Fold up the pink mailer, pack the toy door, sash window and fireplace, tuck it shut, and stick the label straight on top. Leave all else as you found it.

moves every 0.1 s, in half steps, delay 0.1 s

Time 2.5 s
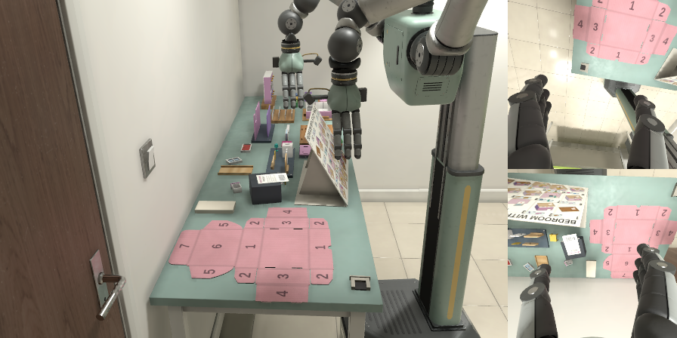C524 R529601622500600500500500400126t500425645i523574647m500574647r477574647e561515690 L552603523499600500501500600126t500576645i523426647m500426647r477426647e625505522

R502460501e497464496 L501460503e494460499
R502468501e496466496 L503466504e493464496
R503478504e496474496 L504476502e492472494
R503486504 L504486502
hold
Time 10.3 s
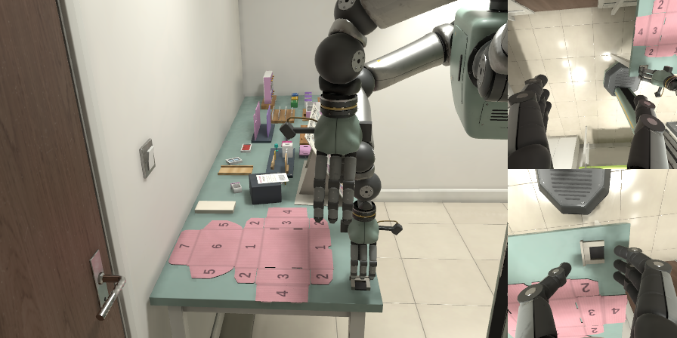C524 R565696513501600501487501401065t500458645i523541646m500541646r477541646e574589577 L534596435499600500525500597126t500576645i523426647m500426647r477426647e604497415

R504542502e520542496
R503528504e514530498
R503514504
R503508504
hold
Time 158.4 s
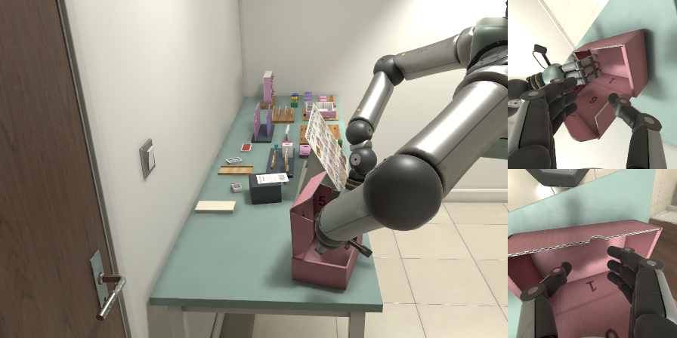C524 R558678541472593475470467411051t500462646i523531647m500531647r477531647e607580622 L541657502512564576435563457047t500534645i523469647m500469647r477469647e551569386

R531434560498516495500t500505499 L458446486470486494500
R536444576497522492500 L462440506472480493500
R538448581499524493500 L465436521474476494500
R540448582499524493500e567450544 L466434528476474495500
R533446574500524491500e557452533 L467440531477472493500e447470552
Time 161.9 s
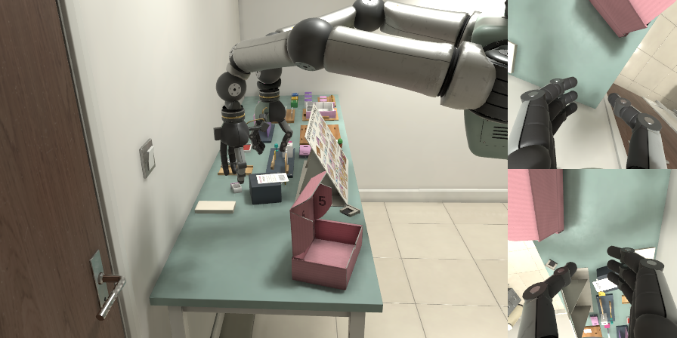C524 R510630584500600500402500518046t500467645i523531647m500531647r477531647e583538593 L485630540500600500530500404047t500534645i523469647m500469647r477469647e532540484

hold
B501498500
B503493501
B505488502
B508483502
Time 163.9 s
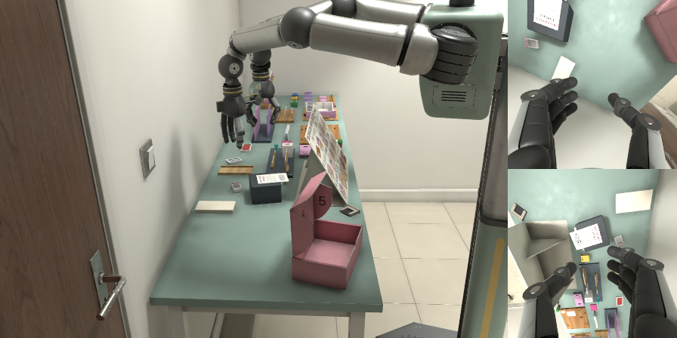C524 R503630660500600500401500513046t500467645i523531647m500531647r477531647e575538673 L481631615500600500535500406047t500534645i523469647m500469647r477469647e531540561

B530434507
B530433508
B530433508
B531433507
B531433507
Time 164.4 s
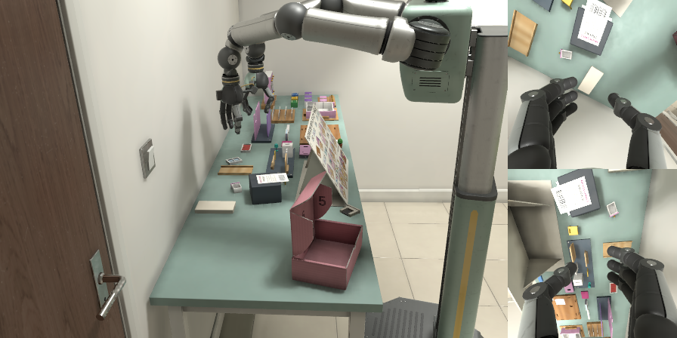C524 R499629696500600500400500510046t500467645i523531647m500531647r477531647e570538711 L478630650500600500538500407047t500534645i523469647m500469647r477469647e529540598

B531434507
B530434507
B529436507
B528439507
B528439507
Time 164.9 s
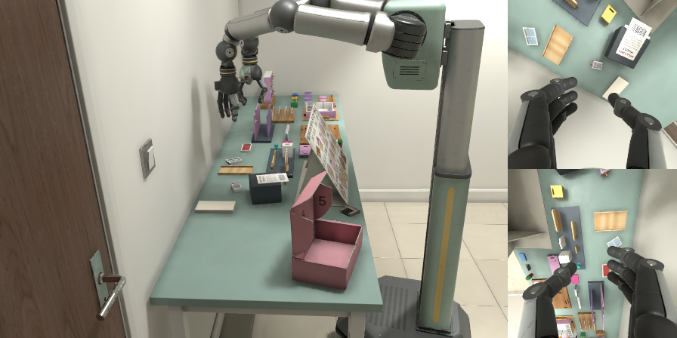C524 R494630728500600500400500507046t500467645i523531647m500531647r477531647e564538748 L474631682500600500540500408047t500534645i523469647m500469647r477469647e526540634

B526442506
B525446506
B524449505
B522452505
B520454505
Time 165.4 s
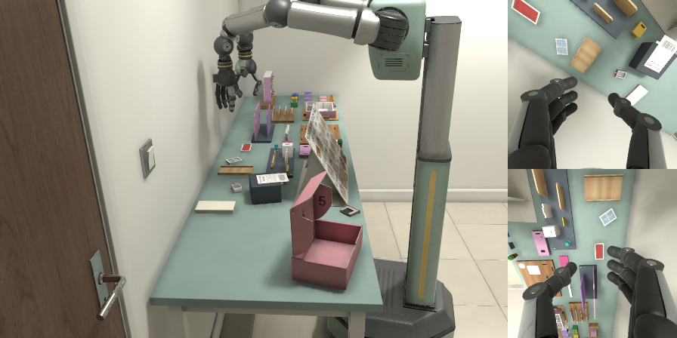C524 R488630758500600500400500505046t500467645i523531647m500531647r477531647e559538779 L470631711500600500542500409047t500534645i523469647m500469647r477469647e523540664

B518459505
B517462504
B516466504
B513471503
B511476502
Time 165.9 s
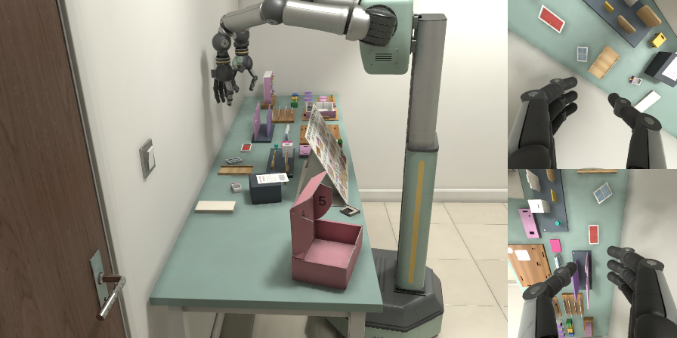C524 R484630779500600500400500503046t500467645i523531647m500531647r477531647e554538799 L466630731500600500544500410047t500534645i523469647m500469647r477469647e521540683

B509480502
B507484502
R504498496 B505489502
B503494501
hold
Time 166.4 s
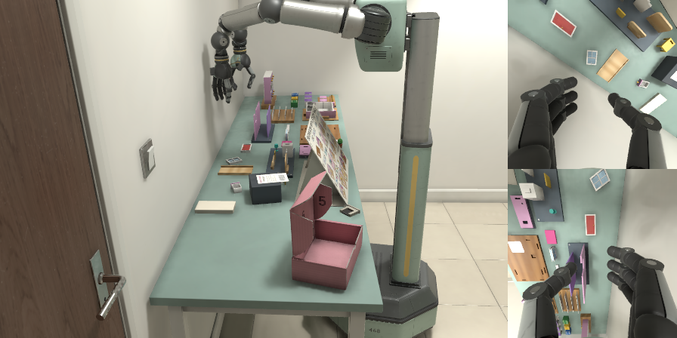C524 R482630787500600500400500503046t500467645i523531647m500531647r477531647e553538807 L465630740500600500544500410047t500534645i523469647m500469647r477469647e519540691

hold
hold
hold
hold
hold
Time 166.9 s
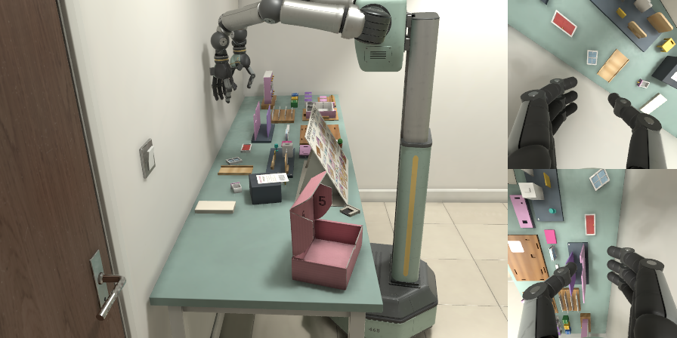C524 R482630787500600500400500503046t500467645i523531647m500531647r477531647e553538807 L465630739500600500544500410047t500534645i523469647m500469647r477469647e519540691

R504500500 L504500500
R504508500e495516491 L504508497e502516510
R503520499e495530491 L504520497e502530510
R503534499e495542491 L504534497e502542510
R503544499e495548491 L503544499e502548510
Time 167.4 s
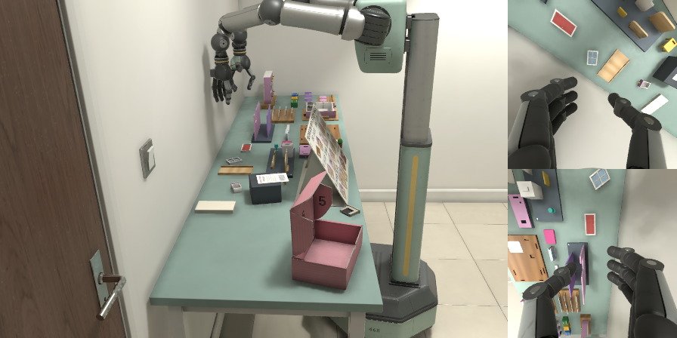C524 R482633787500600500400500503046t500467645i523531647m500531647r477531647e552543807 L465634739500600500544500410047t500534645i523469647m500469647r477469647e519544691

R504550500e495552491 L504550500e501554512
R504546500e497550492 L504544500e502552510
R504542500e497550492 L505542498e500550509
R504538500e497548492 L505540498e500548509
R505536498e497546492 L505536498e502546510
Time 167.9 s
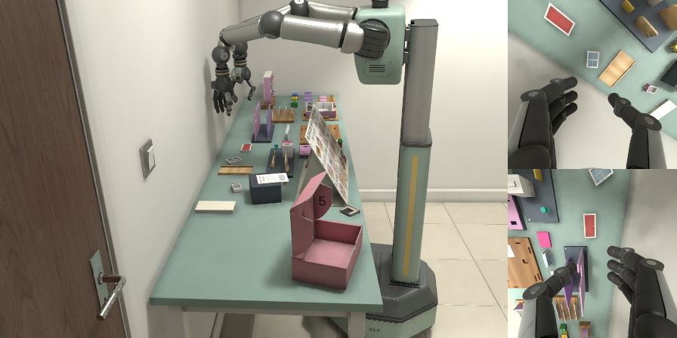C524 R482646787500600500400500503046t500467645i523531647m500531647r477531647e552555807 L465647739500600500544500410047t500534645i523469647m500469647r477469647e519557691

R504538497e495546491 L504538497e502548510
R503538499e495546491 L504540497e502546510
R503536499e497544492 L503536499e502544510
R504536500e497544492 L504536500e502544510
R504540500e497548492 L505540498e502548510
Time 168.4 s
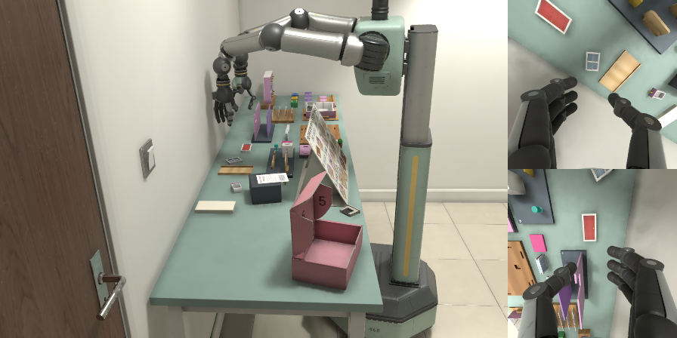C524 R482658787500600500400500503046t500467645i523531647m500531647r477531647e552566807 L465659739500600500544500410047t500534645i523469647m500469647r477469647e519568691

R504540500e497548492 L504540497e502548510
R503540499e497548492 L503540499e502550510
R503538499e497548492 L503538499e502550510
R503530499e497542492 L503528499e502544510
R504516500e497528492 L505516498e503528508
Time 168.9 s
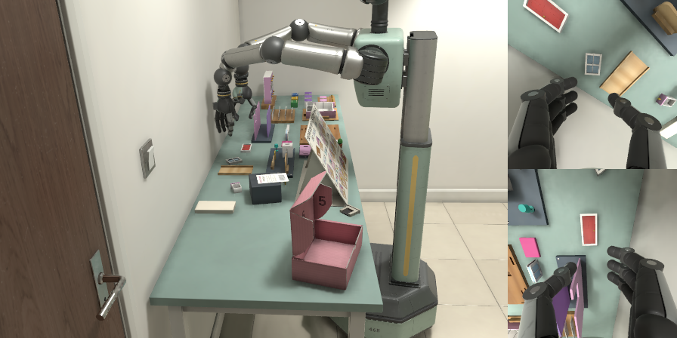C524 R482668787500600500400500503046t500467645i523531647m500531647r477531647e552577807 L465669739500600500544500410047t500534645i523469647m500469647r477469647e519579691

hold
hold
L503498499
hold
hold
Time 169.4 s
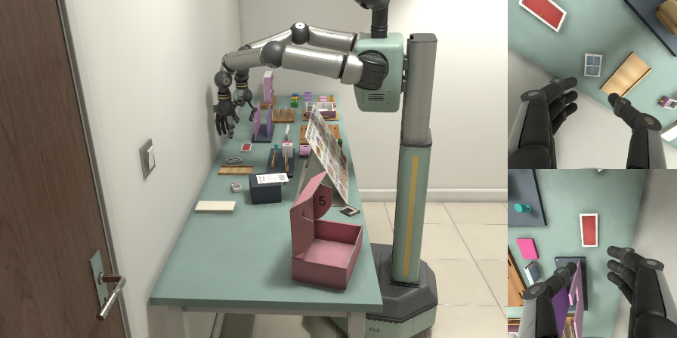C524 R482669787500600500400500503046t500467645i523531647m500531647r477531647e553578807 L465670739500600500544500410047t500534645i523469647m500469647r477469647e520580691

R505534494500502500500t500498500i500503500m500503500r500503500 L509532500t500502500i500497500m500497500r500497500
R510568489500504500500t500494500i500507500m500507500r500507500 L516566504t500505500i500494500m500493500r500494500
R511580487500506500500t500491500i500510500m500510500r500510500 L517580506t500508500i500491500m500490500r500491500
R508580488500506500500 L516578508t500508500r500492500
R510580489500506500500 L517576506i500495500
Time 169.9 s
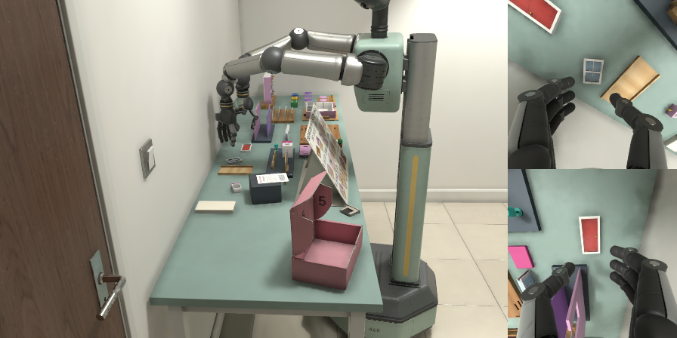C524 R483683785500600500400500506059t500461645i523538647m500538647r477538647e551588806 L467684741500600500544499410059t500539645i523462647m500462647r477463647e518589692

R510576489 L514572503
R507560495e493540483 L510560503
R504542497e495526482 L504542500
R504530500 L503530499
R504522500 L504522497
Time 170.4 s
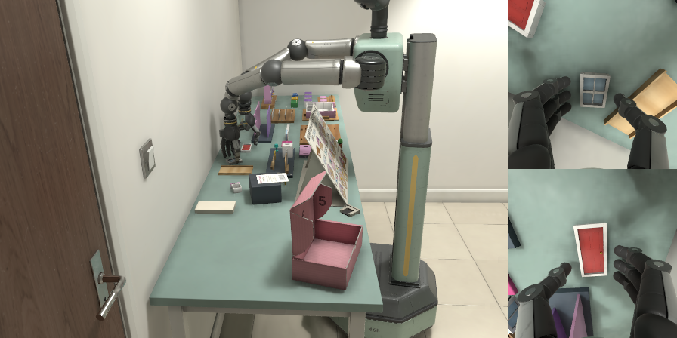C524 R484701783501600500400501508065t500458645i523541647m500541647r477541647e550597804 L469701741500600500544499410066t500543645i523459647m500459647r477459647e519599694

R502510501
R504508500500502500500 L505506498
L503506499500502500500
Rr500501500
hold
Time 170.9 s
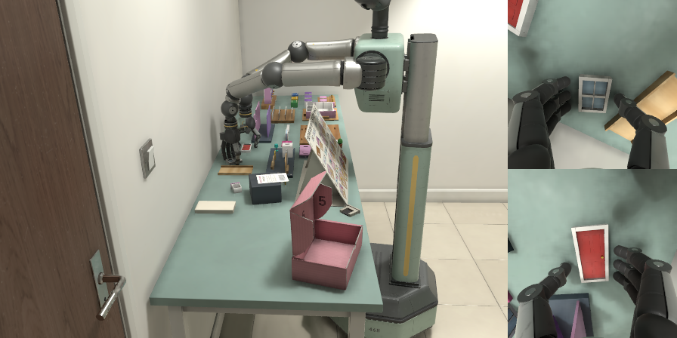C524 R484702783499600500400499509065t500458645i523540646m500540647r477540647e550598804 L469702741499600501544501410066t500543645i523459646m500459647r477459647e518600693

R504506502t500502500i500498500m500499500r500499500 Lt500499499i500502500m500502500r500502500
R503502499500500500500t500505500i500495500m500495500r500495500 L503500499t500495499i500505500m500505500r500505500
R503498499t500509500i500491500m500491500r500491500 L504498497500500500500t500492500i500509500m500508500r500508500
Rt500512500i500489500m500489500r500489500 L504496497t500489500i500511500m500511500r500511500
R503498499t500512500i500490500m500489500r500489500 L503496495t500488500i500511500m500511500r500511500
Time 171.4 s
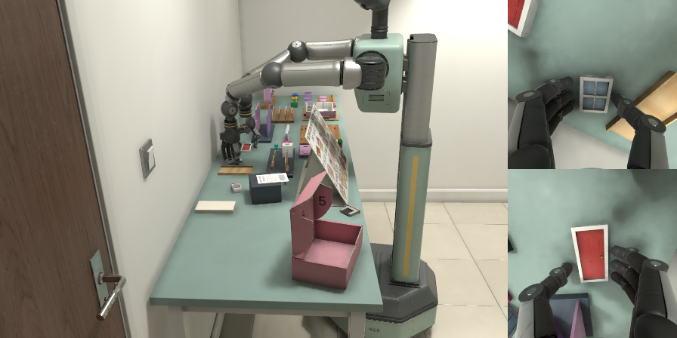C524 R484702783500600500400500509049t500465645i523531646m500531647r477531647e550598804 L469702741499600501544501410049t500535645i523468646m500468647r477468647e518599692

Rt500503500i500499500m500499500r500499500 Lt500495500i500502500m500502500r500502500
Rt500508498i500496499m500496499r500496499 Lt500492498i500504499m500504499r500504499
Rt500511497i500495499m500495499r500495499 Lt500489497i500505499m500505499r500505499
Ri500494499 Lm500506499
Rt500510498i500494499m500494499r500494499 Lt500490498i500506499m500507499r500506499
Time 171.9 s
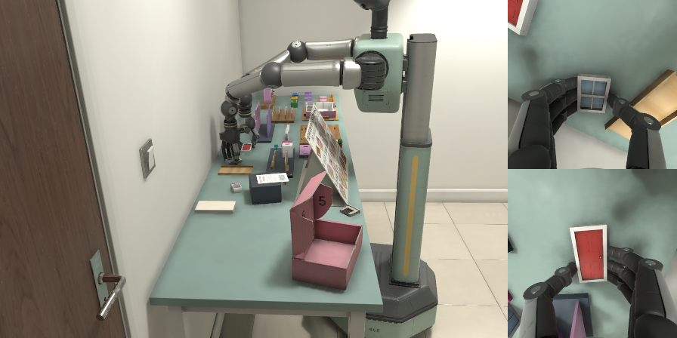C524 R484702783499600500400499509042t500469644i523528646m500528646r477528646e550598804 L469702741499600501544501410042t500531645i523471646m500471646r477471646e518599692

hold
Li500506499m500506499r500506499
hold
R504496500 L504498500
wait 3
R502462501 L504458500e501472503
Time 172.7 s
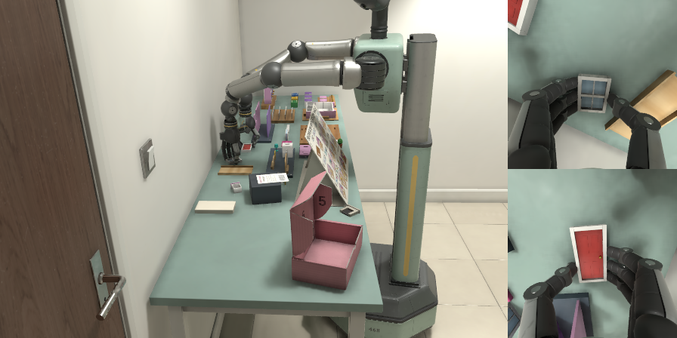C524 R484701783499600500400499509042t500469644i523528646m500528646r477528646e550597805 L469702741499600501544501410042t500531645i523471646m500471646r477471646e518599692

R504424500 L505420498e499444493
R510410498501496503500 L512404495498502504500
R517422497504490502500 L524410487497508505500
R524430496505482503500 L537412478497516510500
R533440492506474505500 L554414468498522513500
